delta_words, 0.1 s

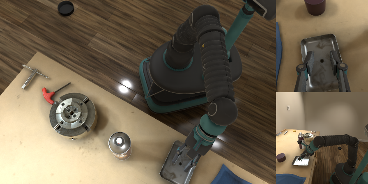R 157 867 90, -38 77 -51, -80 0 60, 34. Camera 1779, 1 93 36, 100 -2 0

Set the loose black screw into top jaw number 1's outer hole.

R down 17 near 1 tipaway 0 close 10
